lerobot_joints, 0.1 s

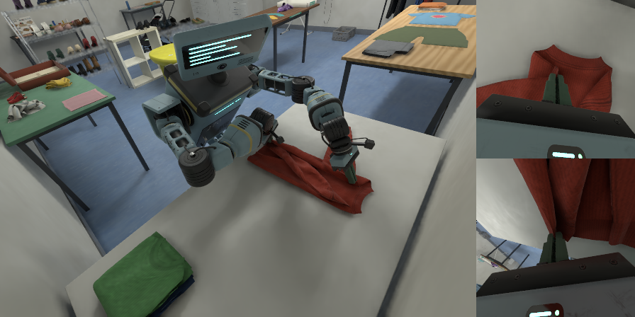R joints 127 23 -88 116 -77 62 -92, 375 53 38, -21 48 -85, -1 -87 -49, 4. L joints 128 2 -91 48 -108 71 -131, 756 36 34, 47 0 -88, 0 -100 0, 3. Torso joints 264. Base. Camera 863 -585 669, -55 49 -67, 73 67 -12
{"right_j1.pos": 126.8, "right_j2.pos": 23.0, "right_j3.pos": -88.4, "right_j4.pos": 116.4, "right_j5.pos": -76.7, "right_j6.pos": 62.2, "right_j7.pos": -92.1, "right_grip.pos": 3, "left_j1.pos": 128.0, "left_j2.pos": 2.2, "left_j3.pos": -91.3, "left_j4.pos": 47.8, "left_j5.pos": -108.4, "left_j6.pos": 71.1, "left_j7.pos": -130.9, "left_grip.pos": 3, "t1.pos": 264.3, "forward.pos": 0.0, "left.pos": 0.0, "turn_left.pos": 0.0}

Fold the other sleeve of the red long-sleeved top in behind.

{"right_j1.pos": 126.9, "right_j2.pos": 23.2, "right_j3.pos": -88.3, "right_j4.pos": 116.5, "right_j5.pos": -76.5, "right_j6.pos": 62.3, "right_j7.pos": -92.2, "right_grip.pos": 20, "left_j1.pos": 128.0, "left_j2.pos": 2.2, "left_j3.pos": -91.3, "left_j4.pos": 47.8, "left_j5.pos": -108.4, "left_j6.pos": 71.1, "left_j7.pos": -130.9, "left_grip.pos": 20, "t1.pos": 264.3, "forward.pos": -0.1, "left.pos": -0.1, "turn_left.pos": 0.0}
